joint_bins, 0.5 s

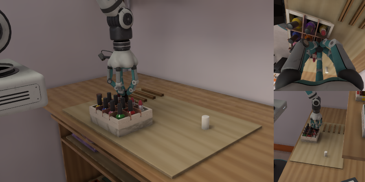R joints -8 24 122 0 34 44, 492 63 975, 0 0 -100, 81 -59 0, 17, tips 0 -16 145, 15 -6 145, 9 14 146, -9 14 145, -16 -6 145. Torso joints 766. Base. Camera -30 -739 1270, 56 78 -30, 80 -59 -5

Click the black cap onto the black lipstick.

129 132 128 128 124 127 4 128 119 135 140 124 138 135 138 139 121 138 139 117 124 139 128 128 128 128
